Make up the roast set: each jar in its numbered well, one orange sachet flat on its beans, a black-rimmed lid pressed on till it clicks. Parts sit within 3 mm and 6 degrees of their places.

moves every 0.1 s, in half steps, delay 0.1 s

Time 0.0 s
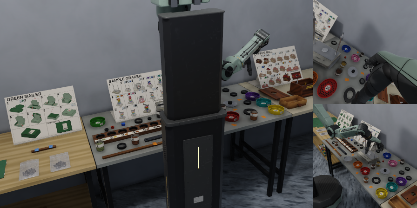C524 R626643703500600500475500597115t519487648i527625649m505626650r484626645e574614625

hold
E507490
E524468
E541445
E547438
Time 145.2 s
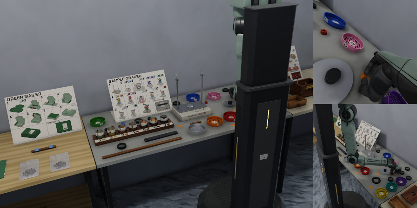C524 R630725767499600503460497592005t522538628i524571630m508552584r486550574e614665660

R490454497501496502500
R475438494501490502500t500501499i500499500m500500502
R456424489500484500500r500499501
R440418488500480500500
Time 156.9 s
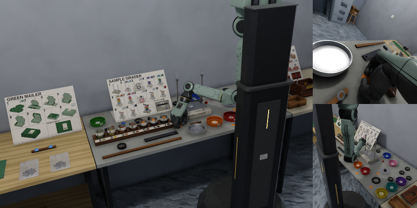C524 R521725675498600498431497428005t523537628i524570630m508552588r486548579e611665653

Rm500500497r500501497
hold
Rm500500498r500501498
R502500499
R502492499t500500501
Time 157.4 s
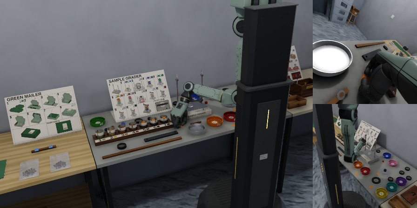C524 R521725675498600498431497428004t523538628i524571630m508552584r486549574e611665653

R499476498500502500500i500499500m500500501r500500501
R495460497500506500500m500500502r500500502
R479452489500510500500
R454446480500514497500i500499500m500500502
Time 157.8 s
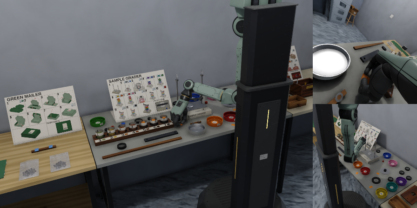C524 R521720675498600498429497429005t523537629i524570630m508552584r486549575e611666653

R432444475500516497500r500500501
R419448472500518500500
R411454474498516501500m500500501r500499501
R407460479498514504500i500499500
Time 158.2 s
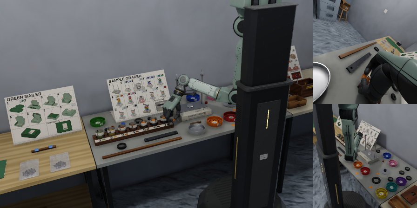C524 R507708669499600499421499438004t523537629i524570630m508552585r486549576e605665656

R402472485497514505500r500500501
R398482493497514505500t500501499
R398490499496512508500
R396498500496510508500
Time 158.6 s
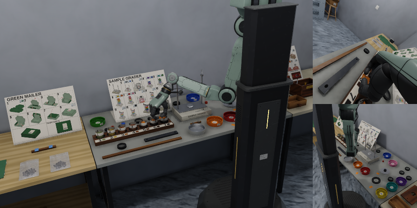C524 R485701666497600498415496447004t523537629i524570630m508552586r486549577e590663661

R397504502496510508500m500501501
R398510499497510510500t500501500
R405516498497510510500
R416520500497510510500
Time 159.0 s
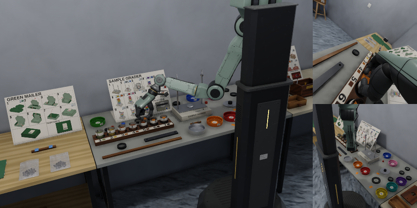C524 R462702665492600495412491454005t522537629i524570631m508553587r486549577e573658664

R434518503499508508500
R452514504499506506500
R472510504499504506500
hold
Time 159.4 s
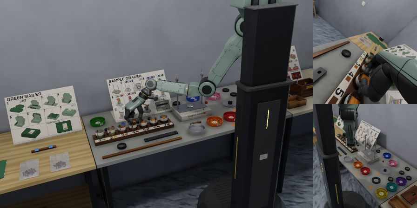C524 R446706665488599494410487459005t523537629i524570631m508553587r486549577e562652665

hold
hold
hold
R502502499
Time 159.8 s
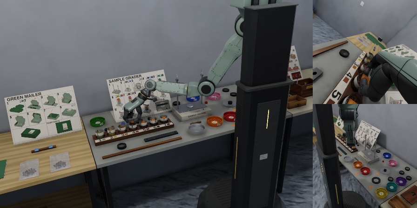C524 R445706665486599494410485460005t523537629i524570631m508553587r486549577e562652665

R503500498
R503500498
hold
hold
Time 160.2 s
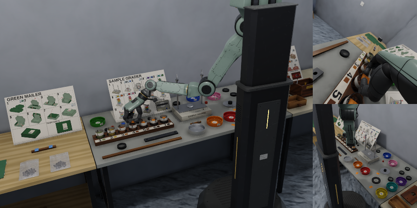C524 R445706665486599494410485460005t523537629i524570631m508553587r486549577e562653665

hold
hold
Rt500498500i500504500m500500501r500500501
Rt500496500i499508500m500500502r500499502
Rt500495500i499509500
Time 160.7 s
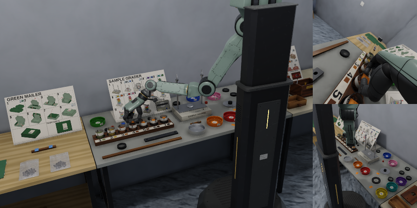C524 R446706665486599494410485460007t523537629i524572630m508553588r486549578e562653665

Ri499506500m500500502
Rr500500501
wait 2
Rt499499500
hold
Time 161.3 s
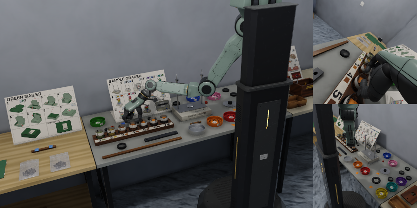C524 R445706665486599494410485460014t523533628i523580631m508553590r486548580e562653665

R500496500
R500490500t500499501
R495482504
R487474510t500501500
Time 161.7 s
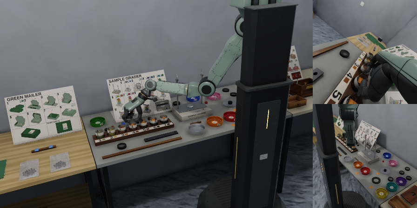C524 R445705665486599494410485460015t522532629i523580631m508553590r486548580e562653665

R481472518
R476478521
R480488516
R491494507
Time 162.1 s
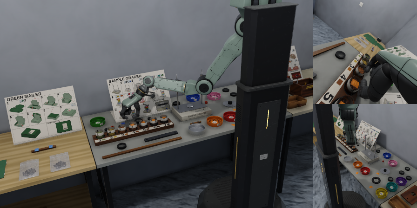C524 R442700668486599494410485460014t522533629i523580631m508553590r486548580e558650667

hold
hold
hold
R514488515500504500500t501498500i500502500
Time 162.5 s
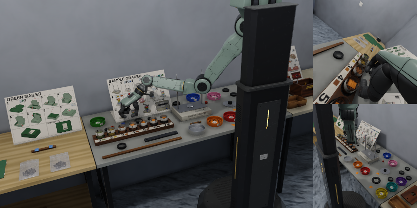C524 R440699669486599494410485460014t522533629i523580631m508553590r486548580e557649668

R532476531498510501500
R550468547500516503500t500498500
R563462557500520500500
R566460565499522498500
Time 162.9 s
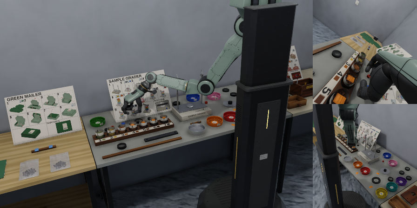C524 R449694677484599495406484469017t522531629i523582631m508553590r486548580e567654668

R566462568500522497500
R566462568500522497500
R567462569500524497500
R567464572500524497500
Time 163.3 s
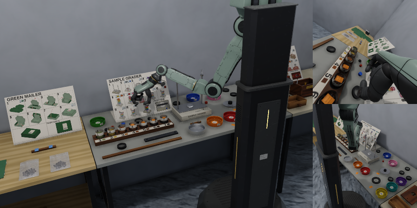C524 R461686690484599497403484483017t522531629i523582631m508553590r486548580e575658669

R565468573500526497500
R564470575501528494500
R566474575501528494500
R568478574501528494500
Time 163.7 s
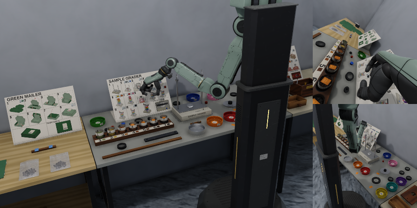C524 R476678707485599500401485503017t522531629i523582631m508553590r486548580e583660670

R572482573499530496500
R574484572499530496500
R577488569501528494500
R580490567501528494500
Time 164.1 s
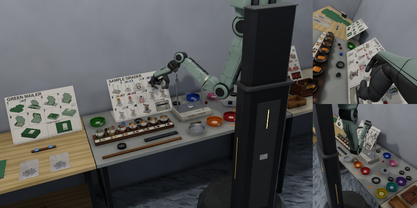C524 R492674723488599502404488525017t522531629i523582631m508553590r486548580e589661671

R582492563499528496500
R584492561499528496500
R585494560499528496500
R586496557499528496500
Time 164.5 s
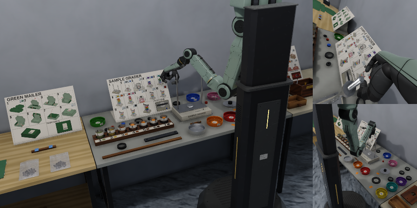C524 R511672737491600504411490545017t522531629i523582631m508553590r486548580e594663671

R587498556499528496500
R590500554500530497500
R594502548500530497500
R595506540500530497500
